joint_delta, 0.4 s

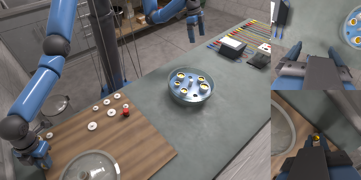R joints 56 47 37 2 -74 -9, 447 -740 40, 12 -12 -99, -73 -69 0, 27. L joints -1 8 126 -1 -111 1, 508 209 184, 39 0 -92, 0 -100 0, 94. Torso joints 747. Base. Camera 850 -601 663, -49 44 -75, 71 70 -5

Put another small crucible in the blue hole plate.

R484450653499398504495 L501500500501500499500 B500500500
